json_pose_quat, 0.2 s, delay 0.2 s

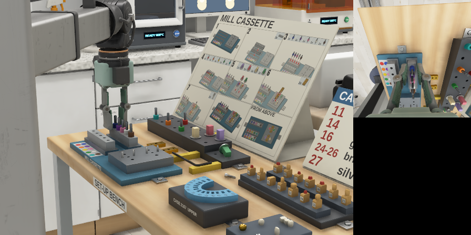R 622 -536 53, 0 0 -100, -1 -100 0, 23. Camera -529 -24 390, 84 -49 -25, -50 -86 -1
{"arm": {"position": [0.622, -0.536, 0.053], "rotation": [0.002, -1.000, 0.003, -0.001], "gripper": 0.023}}

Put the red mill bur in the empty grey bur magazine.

{"arm": {"position": [0.615, -0.575, 0.090]}}
